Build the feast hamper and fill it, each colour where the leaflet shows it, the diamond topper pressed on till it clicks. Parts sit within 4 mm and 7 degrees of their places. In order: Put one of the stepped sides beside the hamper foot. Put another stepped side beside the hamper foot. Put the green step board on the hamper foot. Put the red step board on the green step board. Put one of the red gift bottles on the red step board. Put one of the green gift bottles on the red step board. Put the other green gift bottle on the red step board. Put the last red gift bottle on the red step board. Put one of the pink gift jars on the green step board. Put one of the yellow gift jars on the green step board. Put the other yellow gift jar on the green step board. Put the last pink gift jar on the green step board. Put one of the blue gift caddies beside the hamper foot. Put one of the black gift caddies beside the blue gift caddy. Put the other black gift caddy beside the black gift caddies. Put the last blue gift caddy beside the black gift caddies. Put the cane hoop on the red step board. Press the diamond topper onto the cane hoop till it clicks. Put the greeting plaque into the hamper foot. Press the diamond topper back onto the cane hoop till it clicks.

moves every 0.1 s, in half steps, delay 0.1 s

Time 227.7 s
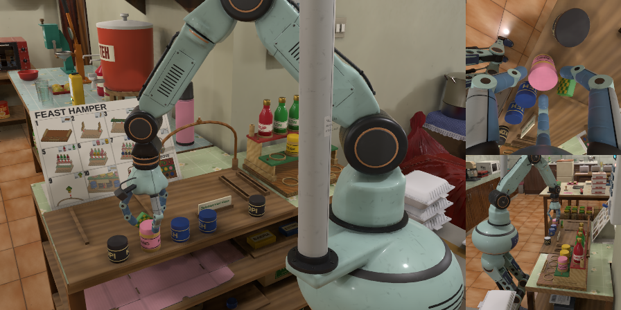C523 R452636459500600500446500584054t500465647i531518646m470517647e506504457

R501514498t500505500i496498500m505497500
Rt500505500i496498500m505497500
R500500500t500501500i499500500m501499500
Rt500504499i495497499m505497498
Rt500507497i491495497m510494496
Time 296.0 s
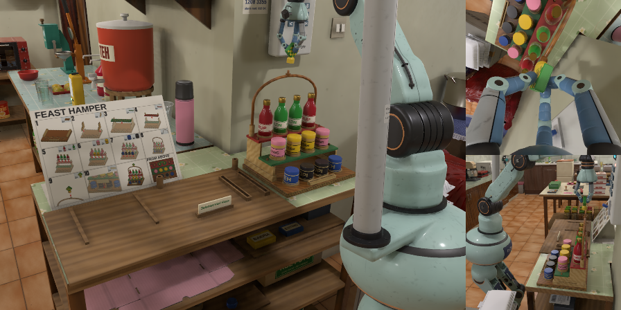C523 R550550602500600500446500584008t500481646i506507642m496506645e578504522

R497502501501500498500t502528483
R491512500504504493500t502528483
R486520502504508488500t502528483
R490522502503506490500t502528483
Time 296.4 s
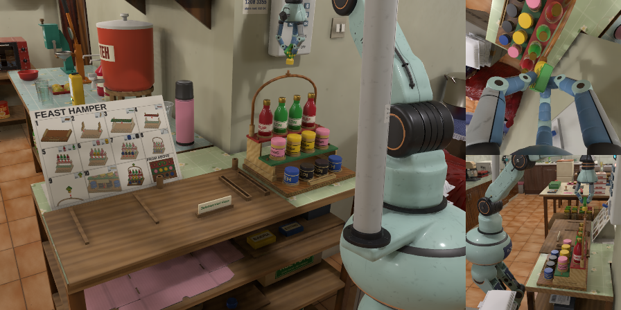C523 R549552602503600501448501585008t500481646i506507642m496506645e577504521

R497520501t502528483m516473480
R501512498t502528483
Rt502528483
R500500500t502528483
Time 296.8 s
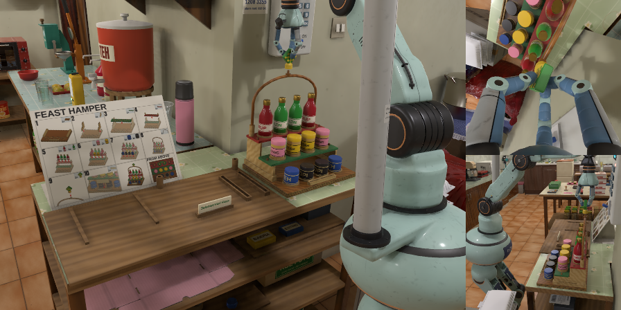C523 R548555603506600502449502586008t500481646i506507642m496506645e575504521

Rt502528483
Rt502528483
R500504500t502528483m515473481
R500508500t502528483
R500508500t502528483
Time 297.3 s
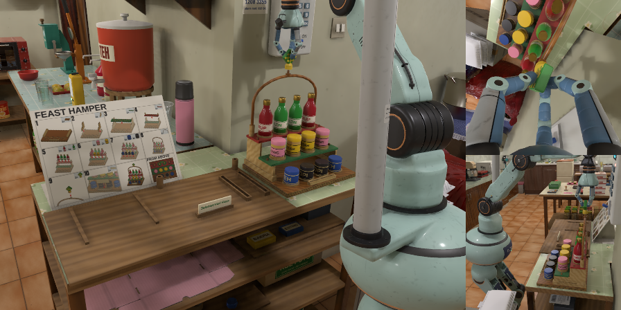C523 R548556603506600502449502586008t500481646i506506642m495506645e575504521

R500508500t502528483
R500510500t502528483
R500512500t502528483i481488484m516473480
R500512500t502528483
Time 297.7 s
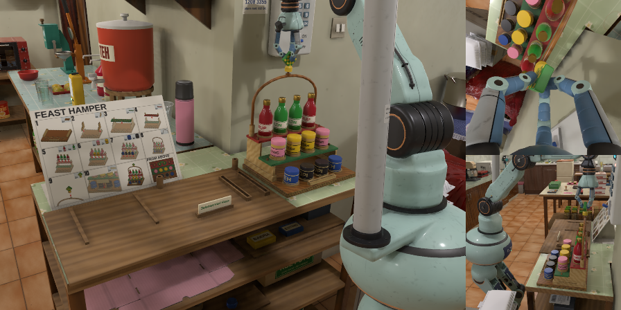C523 R548558603506600502449502586008t500480646i505507642m494505646e575504521

R500512500t502528483
R500508500t502528483i484487485m518473479
Rt502528483i485487486m519474479
Rt502528483
Rt502528483i485486486
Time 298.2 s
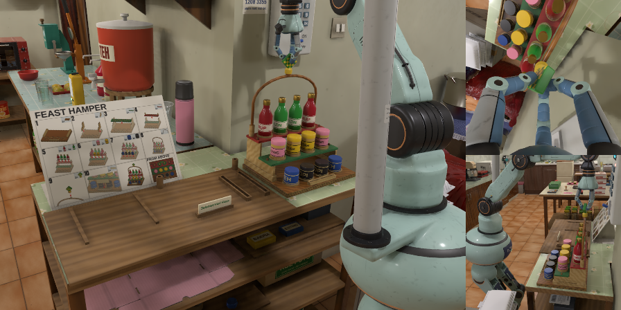C523 R548559603506600502449502586008t500481646i502507641m493505646e575504521

Rt501528483
R499506502t501528483
R499508502t501528483
R500512500t501528483i486486486m520475479
R500516500t501528483i486485486
R499520502t501528484
R498524504
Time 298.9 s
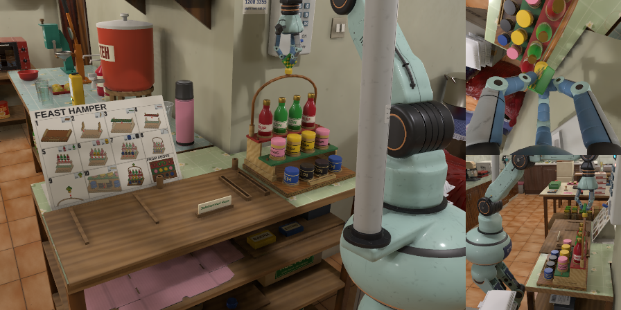C523 R548560602506600502449501586008t500481646i502507641m493505646e575503520

Rt500526486i484485485m529482474
R499522502
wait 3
R498518504
R498514504
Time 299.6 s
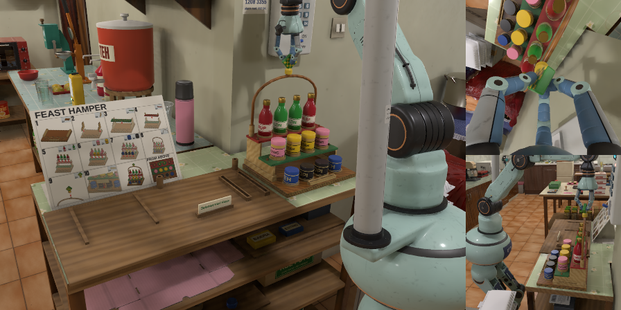C523 R548560602506600502449501586008t500481646i503507641m493505646e575503520

R498508504
R498502504
R499496502
R498492499
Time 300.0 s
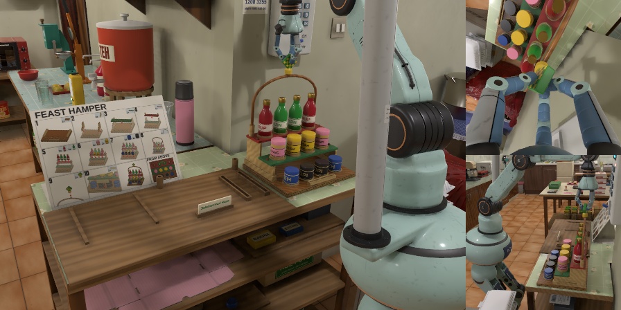C523 R548560603506600502449502586008t500481646i503507641m493506646e575504521

R498492499
R500496500
hold
hold
R500506500
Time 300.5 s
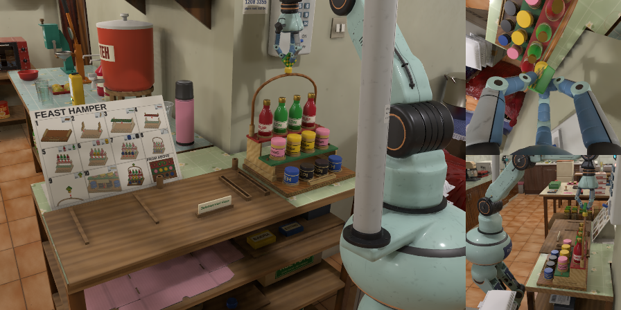C523 R548559603506600502449502586008t500481646i503507641m494505646e575504521

R500510500
R499508502
hold
hold
R500502500t500520490i487489489m523485482
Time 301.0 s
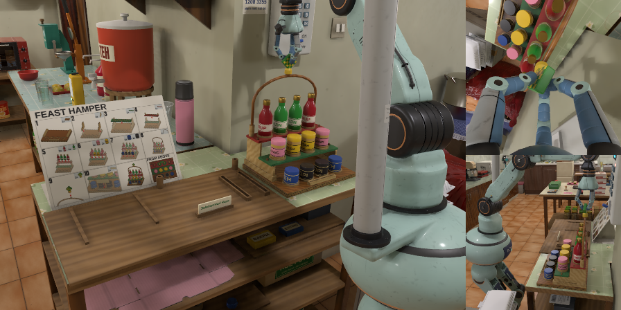C523 R548560603506600502449502586008t500481646i503508641m493506646e575504521

Rt500507497i495496497m508495495
R500500500t500499500i501500500m499500500
Rt500497500i503501500m498501500
Rt500495500i504502500m496502499
Rt500489500i514505503m486508500
Rt500489500i516506504m486507500
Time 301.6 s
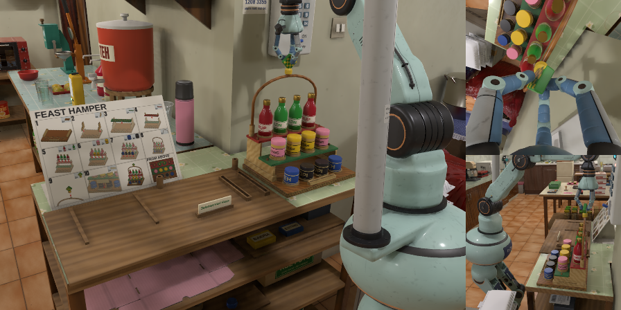C523 R548560603506600502449502586016t500476646i506510641m490508646e575504521

Rt500496500i515504504m488505501
Rt500503500
R500498500i505500501
R500486500i503500501
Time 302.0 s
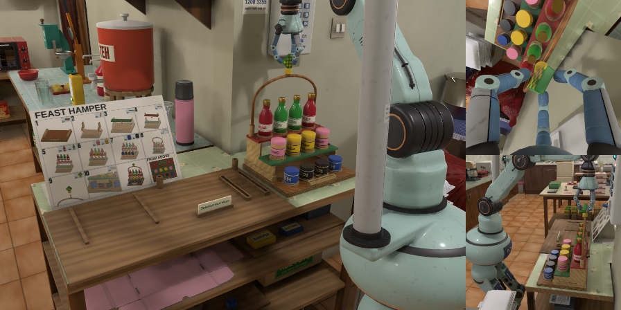C523 R548560603506600502449502586039t500470646i522514646m477514647e575504521

R500472500
R500460500
R497454496
R491456482
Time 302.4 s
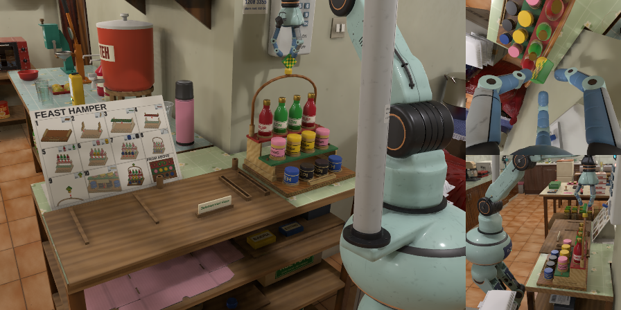C523 R548553603506600502449501586039t500472646i524514646m476514647e575504521

R480466465500498500500
R467494441500494500500
R458526425500488500500
R453546416499482502500
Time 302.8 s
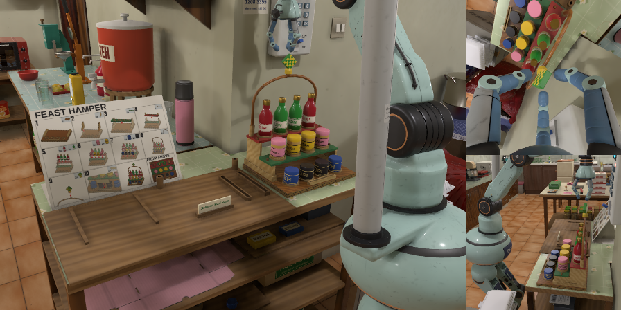C523 R543549593506600502446501584039t500472646i524514646m476514647e575500515

R452554417497478501500
R454556418497476501500
R452558417497474501500
R453556416499472502500
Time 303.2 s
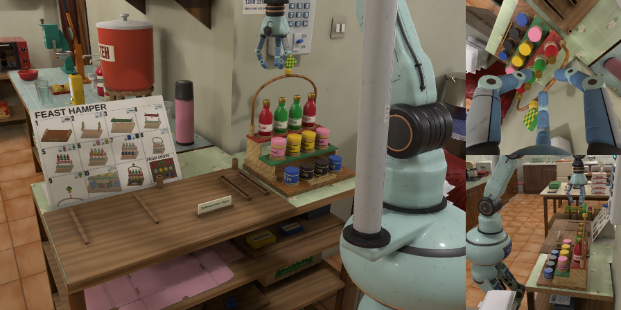C523 R532561575505600502433502574039t500472646i524514646m476514647e575491502

R453556416499472502500
R453556416496472503500
R454556418496472503500
R454556418497472501500
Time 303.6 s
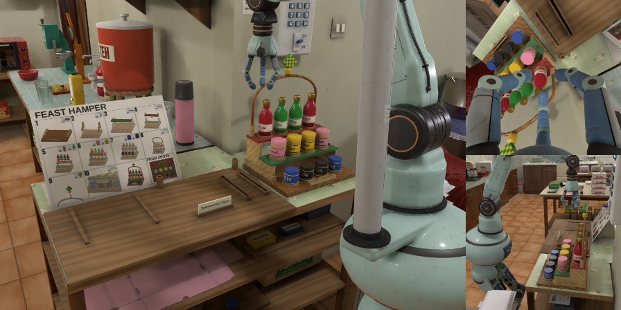C523 R522573557504600502419502558039t500472646i524514646m476514647e574487493

R452556417497474501500
R452556417496474503500
R453556416498472504500
R454558418499472502500
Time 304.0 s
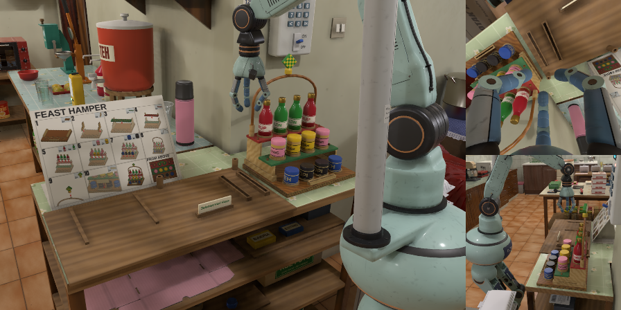C523 R511586539503600502409502540039t500472646i524514646m476514647e571486489

R456560419497472501500
R457564422496472503500
R458566425496472503500
R460574428497474501500
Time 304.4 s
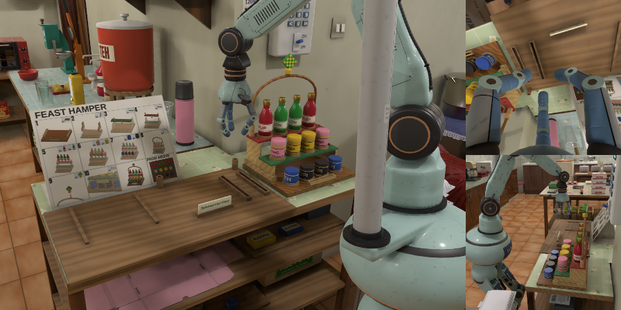C523 R502599521502600501402501520039t500472646i524514646m476514647e565488486

R462580433499474502500
R466588442498476504500
R472592450498480504500
R479594462499486502500
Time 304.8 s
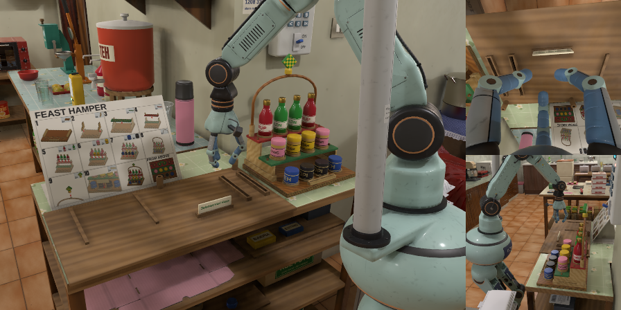C523 R494618508501600501400501501039t500472646i524514646m476514647e554494486

R485594472499490502500
R491574487
R498548495
R500522500
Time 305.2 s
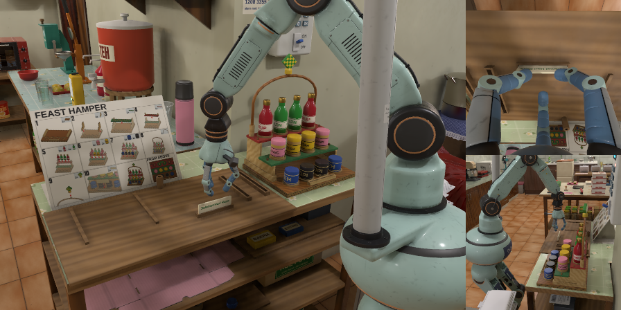C523 R491635503500600500400500495039t500472646i524514646m476514647e542503488

R500506500500500500500
hold
hold
R502512501t500504500i496498500m505498500
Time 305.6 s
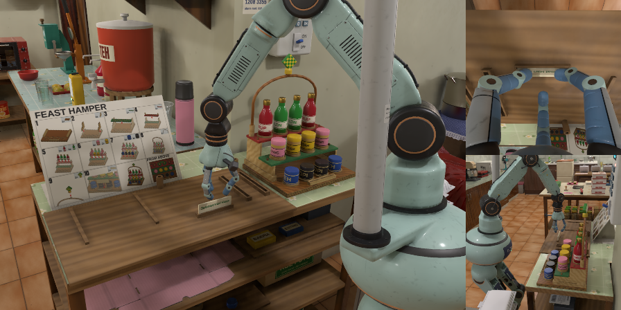C523 R491637502500600500400500495039t500472646i524514646m476514647e540504488

R502526501
R502532501499500502500t500504500i496498500m505497500
R500532500t500504500i496497500m505497500
R500530500t500504500i496497500m505497500
